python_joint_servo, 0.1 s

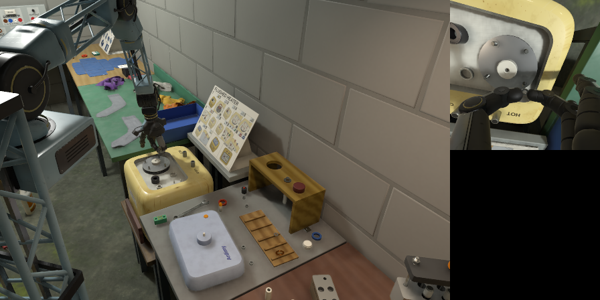R joints -1 74 2 84 -19 20 -33, 780 -31 57, 6 -4 -100, 61 79 0, 7, tips 0 -16 158, 30 100 173, 0 14 160, -30 101 173. Torso joints 818. Camera -456 -643 878, 83 19 -52, 23 -97 0
arm.servo_j([-0.019, 1.285, 0.029, 1.469, -0.333, 0.352, -0.573])
arm.gripper.move(0.007)
arm.move_thumb(0.000, -0.016, 0.158)
arm.move_index(0.030, 0.100, 0.173)
arm.move_middle(0.000, 0.014, 0.160)
arm.move_ring(-0.030, 0.101, 0.173)
torso.move(0.818)

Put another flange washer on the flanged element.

arm.servo_j([-0.019, 1.287, 0.029, 1.467, -0.333, 0.351, -0.573])
arm.gripper.move(0.000)
arm.move_thumb(0.000, -0.013, 0.157)
arm.move_index(0.030, 0.101, 0.173)
arm.move_middle(0.000, 0.010, 0.158)
arm.move_ring(-0.030, 0.101, 0.174)
